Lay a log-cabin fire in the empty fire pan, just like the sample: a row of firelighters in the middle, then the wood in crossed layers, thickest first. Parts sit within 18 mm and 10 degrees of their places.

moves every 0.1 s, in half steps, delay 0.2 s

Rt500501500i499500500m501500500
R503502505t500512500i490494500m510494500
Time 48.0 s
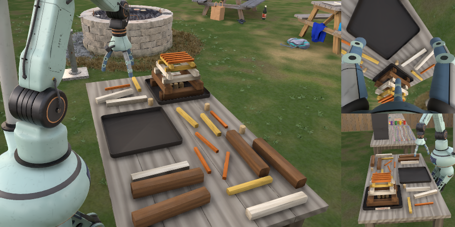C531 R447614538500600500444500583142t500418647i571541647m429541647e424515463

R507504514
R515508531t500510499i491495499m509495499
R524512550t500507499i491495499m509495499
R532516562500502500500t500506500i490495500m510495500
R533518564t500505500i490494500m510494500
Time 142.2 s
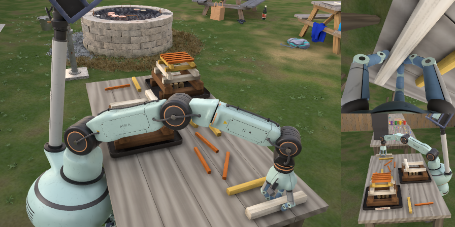C531 R594684413509600496467507594024t500471646i508513640m492513640e507611442

R458472535
R437464552500502500500t500526489i491485492m509485492
R426460561
R423458567500506500500t500524489i492486492m507486493
R423458567500512500500t500524490i493486493m507486494
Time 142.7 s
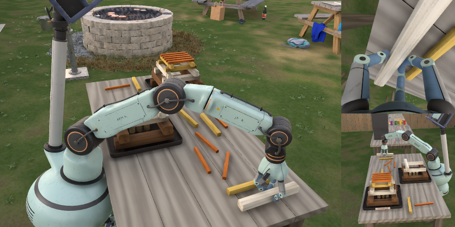C531 R584676421509599496468507594023t500471646i506513640m494513640e496591451

R422458569499518502500t500523490i493486494m506487494
R422458569499524502500i494487494
R422458571501530502500m505487494
R424458569501534502500t500522491i495487494m505487495
R420460568501536502500
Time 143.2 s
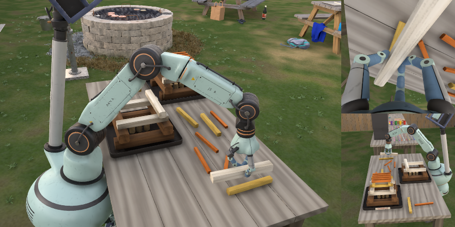C531 R565666438509599494480508598023t500471646i506513640m494513640e480575461

R418462563501536502500i495487495m504488495
R416464561499536502500
R416464563499536502500
R416464563501536502500
R416464561501536502500
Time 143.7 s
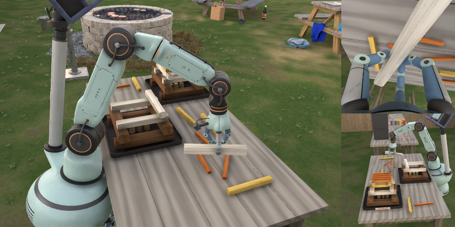C531 R543656455507599492512507599023t500471646i506513641m494513640e458563469

R414464562501538502500
R414466562501536502500
R412466562501536502500t500521492i496488495m503488496
R412468562499536502500
R414470562499536502500
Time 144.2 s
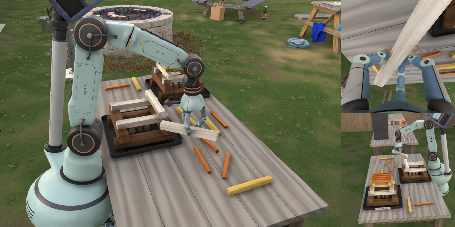C531 R517646473504599490547507588023t500471646i506513641m494513640e431556469

R412472562501538502500
R412474562501536502500
R410476561501536502500t500520492i497488496
R409480563501536502500m502489497
R409484563501538502500
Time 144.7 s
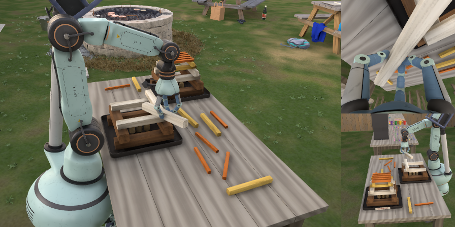C531 R495640488501599489571507570023t500471647i506513641m493513640e418555461

R409490563501536502500
R407496563501532502500
R408504561501526502500
R408512559501522502500
R414522554501516502500
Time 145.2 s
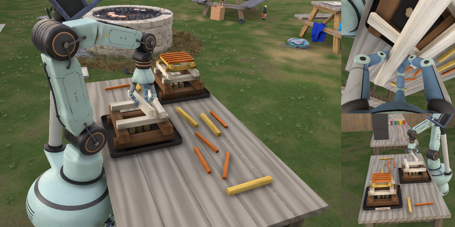C531 R468637505498599490591506542023t500471647i506513641m493513640e421557442

R426528545501510502500
R448528534
R470520521
R485510511
hold
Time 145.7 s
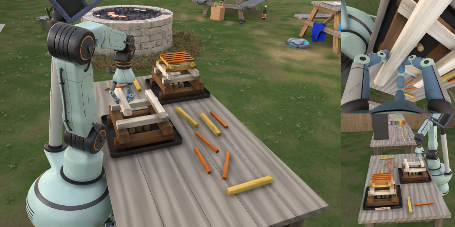C531 R450644516497599491594506532023t500471647i507513641m493513640e432557442

hold
R502498501
R502500501
R500512500
R498526499
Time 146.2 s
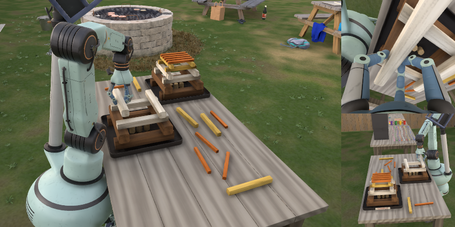C531 R448645517496600491594507532023t500471647i506513641m493513640e432557442

R498530499
R498526499t500515495i498491498m502492498
R501518498t500505498i499497499m501497499
R501510498500502500500t500499500i501500500m499500500
R500506500t500497500i503502500m497502500
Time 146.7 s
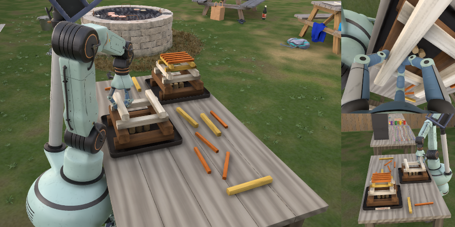C531 R448650517496599491594507532023t500471647i507513641m493513641e432557444

R499504502t500496499i504502500m496502500
Rt500491500i518507504m482507504
R500502500t500493500i519504505m481504505
Rt500499500i516502504m484502504
Ri509500502m491500502
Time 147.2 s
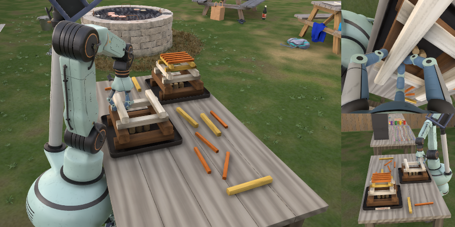C531 R448652517496599491595507531042t500462647i517517643m482518643e432557445

R500498500i505500501m495500501
R500488500
R502474501
R508460500i501500500
R522450502t500505500i497497500m503498500
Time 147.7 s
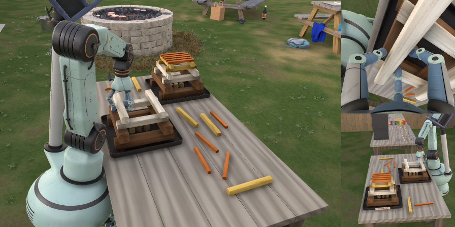C531 R448651517496600491595507531056t500463647i530518646m470518646e432557444

R550448507
R575452513t500502500i499500500m500499500
R593464516501500498500t500505498i493496498m506496498
R603478518502498499500t500501500i499500500m501499500
R607492519503498497500t500504499i495497499m505497499
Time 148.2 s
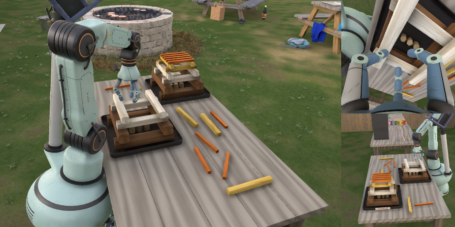C531 R461638519495600491595507531050t500467646i528516646m471516646e429556449

R608504520503500497500t500498501i501501501m498501501
R608514520503500497500t500499501i502501501m499501501
R608520522
R606526521503500497500
R606532521503500497500
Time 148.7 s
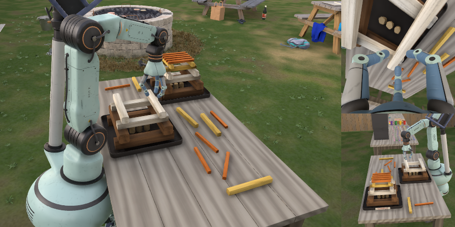C531 R486637524496600494595506532045t500469646i526515646m474515646e433556463

R602536520503500497500
R602540520503500497500
R602544522503498495500
R598548521
R594554520503500497500
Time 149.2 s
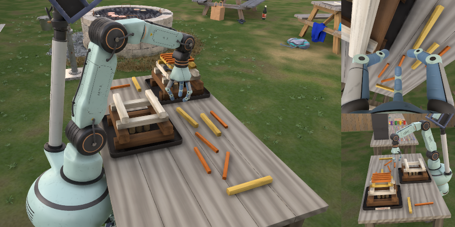C531 R517646530497600496595504532046t500469647i527515647m473516646e454564482

R594558520
R592562520503500497500
R586568520
R572568517503500497500
R561566514
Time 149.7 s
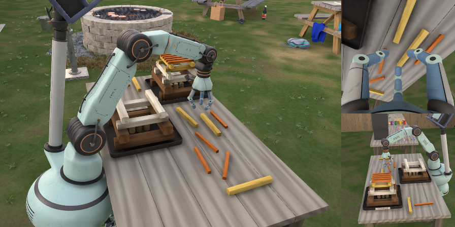C531 R542661535499600498595502533046t500469647i527515647m473516646e474578492

R541550509
R523534506
R508516502
hold
R500500500
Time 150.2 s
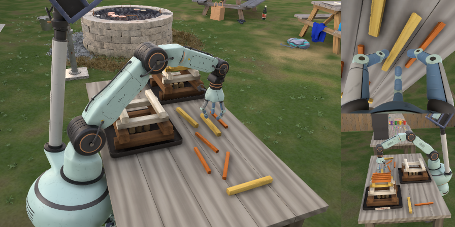C531 R554673537500600499595500533046t500469647i527515647m473516646e482587496

hold
R499504502
R500522500
R501538498
R501546498
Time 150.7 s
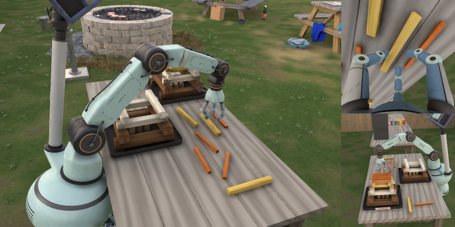C531 R554676537500600499594500533046t500469647i527515647m473516646e483587496

R500542500t500506500i495497500m505497500
R500532500t500512500i489494500m510494500
R500520500t500512500m510494500
R500508500t500507498i492495497m508495497
Rt500514492i484489490m517489490
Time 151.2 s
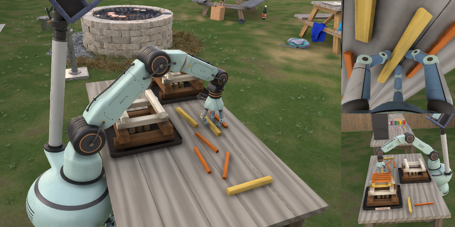C531 R554685537500600499594500533032t500476647i521512647m479512647e485590497

Rt500521488i478485484m523485484
R500500500i484487489m516487489
R500498500t500524487i490486492m508486493
R500490500i494486494m504486495
R498480499t500522488i495485494m503485495
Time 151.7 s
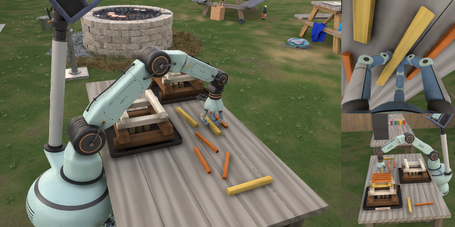C531 R554686537500600499594500533014t500478646i507510641m494510640e485590497

R485466494500498500500t500521489i489488490m510488491
R468454490500494500500
R452438486500486500500t500520490i489488492m510488492
R443428481500476500500
R438422478499462502500
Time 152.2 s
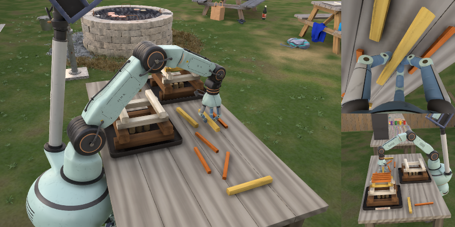C531 R550677536501600500593500536014t500478646i506510641m494510641e481585495

R434422477499452502500
R433422479499448502500
R431422478499446502500
R429424478499446502500i491488492m509489492
R425428477499446502500
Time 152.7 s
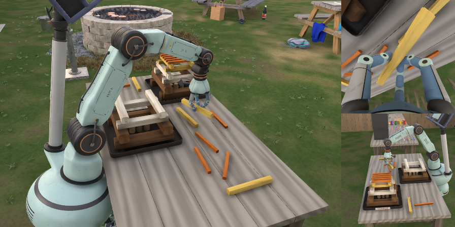C531 R531654529501600500568499573014t500478646i506510641m494510641e460567484

R422434476499444502500
R416440474500444500500
R412450471499446502500
R407460470499444502500
R405472469498446501500
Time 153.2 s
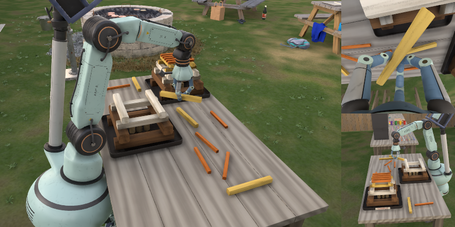C531 R509637522501600501524499597014t500478646i506510641m494510641e440558471

R400480470498446501500
R398490470499450502500
R401498468499456502500
R409510470499468502500
R424520476499480502500
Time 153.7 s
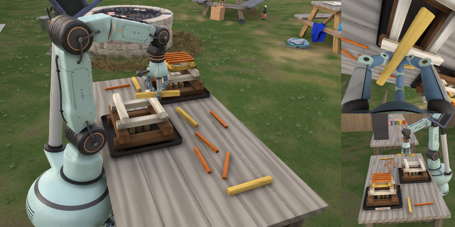C531 R485633514501600500481500598014t500478646i506510641m494510641e425555457

R448522485499490502500
R471516492
R486508496
hold
R500500500
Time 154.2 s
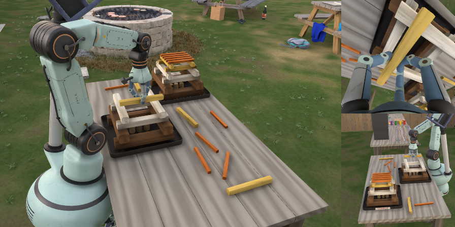C531 R470637509501600500468500595014t500478646i506510641m494510641e418557443

hold
hold
hold
R500516500500498500500
R499530498500496500500
R499532498
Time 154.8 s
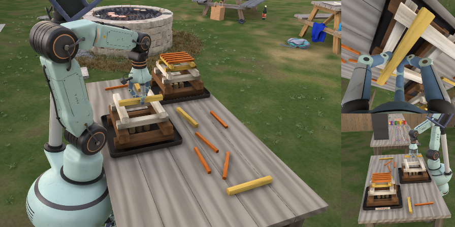C531 R470638509500600500468500595014t500478646i506510641m494510641e418557443

R501526498
R500520500
R500512500t500519491i491491493m509491493
R500508500t500513494i497494497m503495497
R500506500t500501499i509501503m491502503
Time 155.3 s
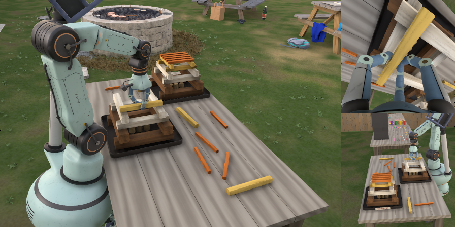C531 R469645509500600500466500594014t500478646i506510641m494510641e418556444

Rt500493500i517506505m482504505
Rt500492500i518507505m480504505
Rt500493501i517504504m483505504
Rt500497501i507500502m494502502
R500498500t500500501i502499500
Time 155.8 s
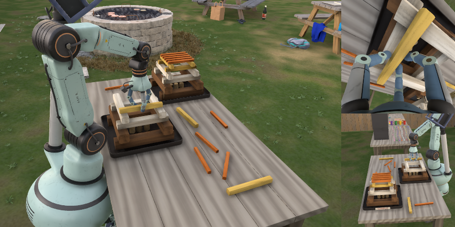C531 R469646509500600500466500594039t500471646i522516646m477514646e419556444

R500486500t500501500m502499500
R502474499t500499500i500500499m500500499
R515466491
R535460484t500499500
R561464470
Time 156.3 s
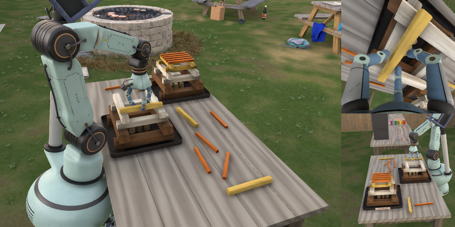C531 R470642509500600500466500594045t500469647i526515646m474515647e417556444

R583474457
R593492452
R596508448
R596520446
R593528444
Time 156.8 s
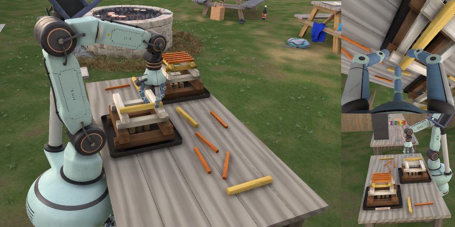C531 R489636499499600500466499594046t500469647i527515646m473516646e417555459

R593534444
R591536443499498498500
R590536441
R588536440
R588536438
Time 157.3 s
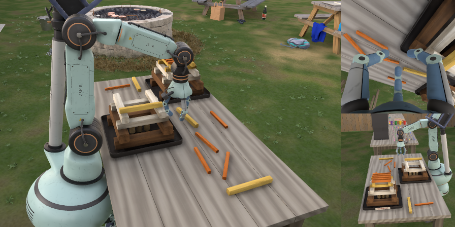C531 R514643484499600500465499594046t500469647i527515646m473516646e435557470

R589534436
R587534436
R585532435
R585532433
R586532431
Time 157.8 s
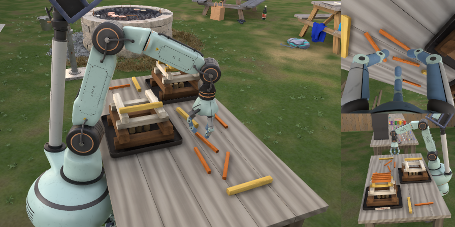C531 R538652467499600500465499594046t500469647i527515646m473516646e458563470

R583534433
R582538432
R582544432
R577548435
R566552443
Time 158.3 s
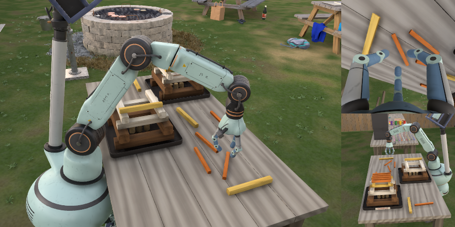C531 R560661449500600500465500594046t500469647i527515646m473516646e481576462

R558554451
R540544467
R521530481
R508514492
R502506499500498500500
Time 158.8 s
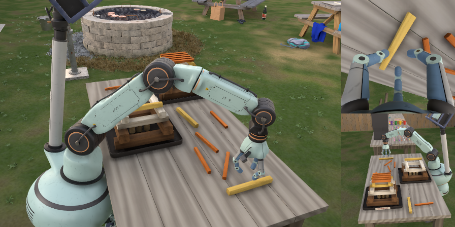C531 R575673436500600500465500594046t500469647i527515646m473516646e494588455

hold
hold
R499520502
R498540501
R498548501
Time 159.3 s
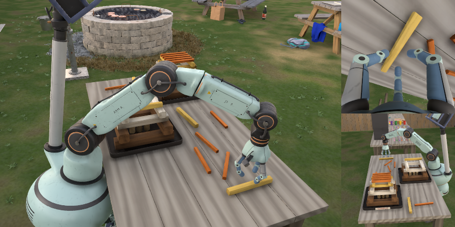C531 R576674435500600500465500593046t500469647i527515646m473516646e495589455

R499542502t500507499i495497500m504498500
R499530502t500513499i490494500m510495500
R500518500t500511500i490494500m509495500
R500510500t500504500i496498500m505497500
Rt500498500i502500500m504497500
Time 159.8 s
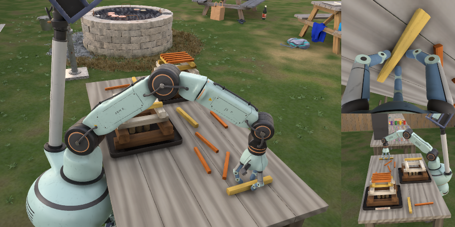C531 R575685435500600500465500593032t500477646i521512647m478513646e497592455

Rt500506498i494495498m505496498
Rt500516494i483489491m515490492
R500500500t500524489i474484484m523485485
R500492500t500524488i480484486m519485487
R497482503t500521490i489487491m511488492
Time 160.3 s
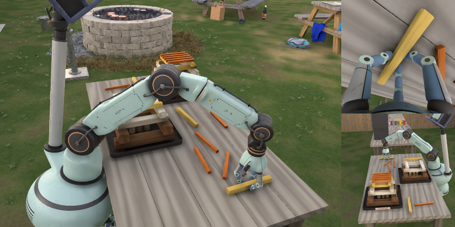C531 R575685435500600500465500593024t500478647i514511646m485511645e497592455

R482474514t500519491i494489495m506490495
R463470530t500517492i496490496m504491496
R445464544t500516493i498490497m502491497
R435458551t500515493i499490497
R430454556i499490498m501491498
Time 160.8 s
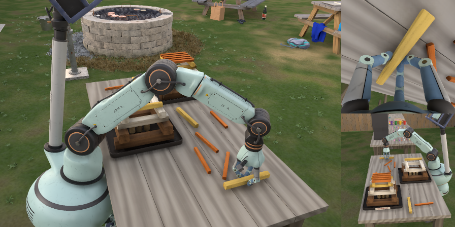C531 R570680440500600500464500593015t500478647i506510642m493510642e489583459

R425452559i500490498m500492498
R425452559
R425452559t500515494
R427454560499502502500
R424454561i501490498m499491499
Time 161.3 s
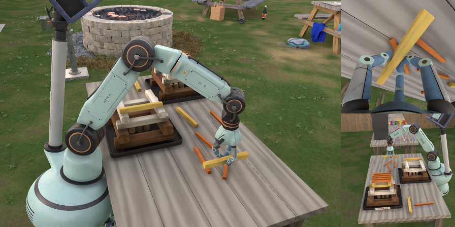C531 R550667455501600500465500594015t500478647i506510642m492510642e469568467

R424454561
R424454561t500515493m499492499
R427456560502502501500i502491499m498492499
R427456560
R426456561i503491499
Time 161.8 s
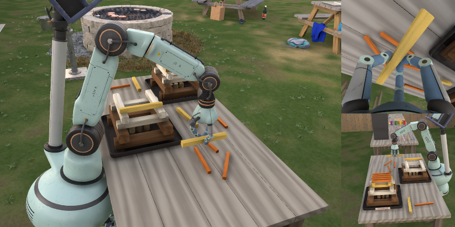C531 R532656470501600499465501594015t500477647i507509642m492509642e451561471

R426456561
R427456560
R426454561501502502500
R426454561t500514494i498493498m502494498
R429456560
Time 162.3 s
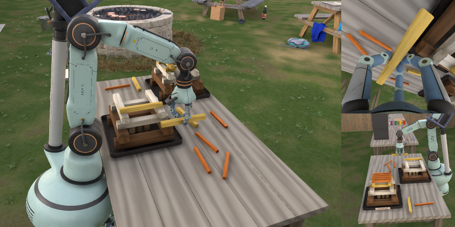C531 R510644488501600500466501594015t500477647i507509642m492509642e427556467

R432458555
R442464547
R458474535
R476484521
R489492510
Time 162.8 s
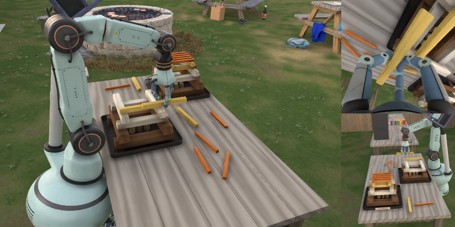C531 R492633502501600500467500594015t500477647i507510642m492510642e418555457

R497496505
hold
hold
hold
hold
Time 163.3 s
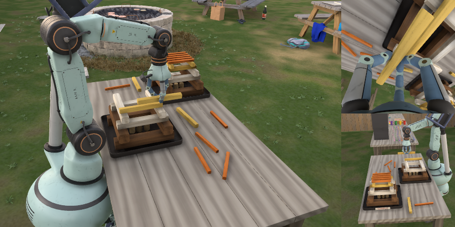C531 R489632504500600500467500594015t500477647i507510642m492510642e418555456

B499501500
B499505500
B499511500
B499517500
B498522500
B497526500
B497530500
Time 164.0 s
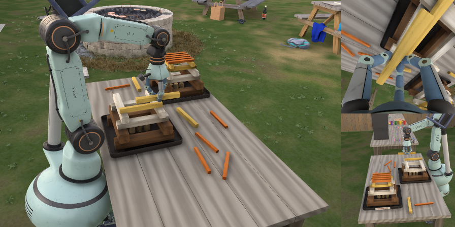C531 R487632507500600500467500594015t500477647i507510642m492510642e415555459

B497533500
B497535501
B497536501
B496537500
R500500500 B496535500
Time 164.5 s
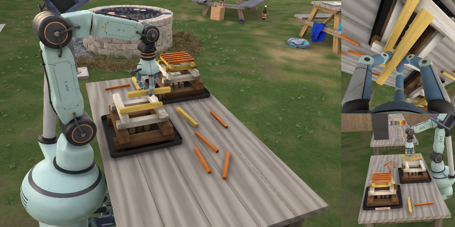C531 R476632519500600500467500594015t500477647i507510642m492510642e405555472

B497533500
B497531500
B498528500
B498523500
B498518500
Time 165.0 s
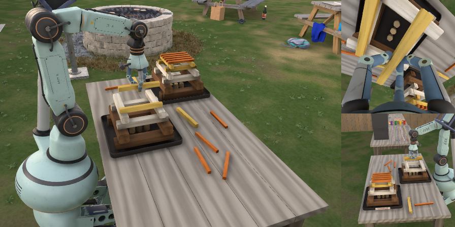C531 R464632534500600500467500594015t500477647i507510642m492510642e392555486

B499512500
B499506500
hold
hold
hold
